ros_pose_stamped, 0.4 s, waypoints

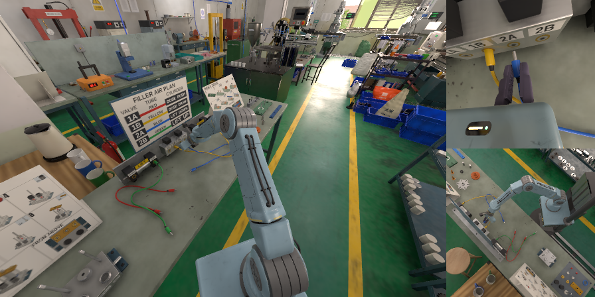R 755 160 61, 55 47 -69, 64 -77 -2, 12. Camera 20 159 641, 71 -23 -66, -31 -95 0
pose: {position: {x: 0.7554, y: 0.1604, z: 0.0614}, orientation: {x: -0.868, y: -0.308, z: -0.365, w: 0.138}}
gripper: {position: 0.0117}

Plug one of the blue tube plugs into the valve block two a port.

pose: {position: {x: 0.7643, y: 0.1664, z: 0.0622}, orientation: {x: -0.867, y: -0.308, z: -0.366, w: 0.138}}
gripper: {position: 0.0000}
